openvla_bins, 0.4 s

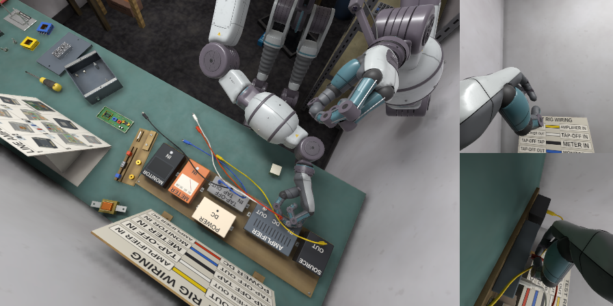R 164 221 743, -78 62 2, 59 76 -28, 0, tips 24 45 133, 27 70 136, 9 56 79. L 146 -57 384, -72 61 32, 2 -45 89, 5, tips 24 -40 133, 27 -77 135, 8 -54 93. Base. Camera 1650, 3 -33 -94

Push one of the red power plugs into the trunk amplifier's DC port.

128 128 129 139 141 124 0 128 128 128 128 128 128 128 128 128 128 128 128 128 128 128 11 128 128 128 128 128 128 128 128 128 128 128 128
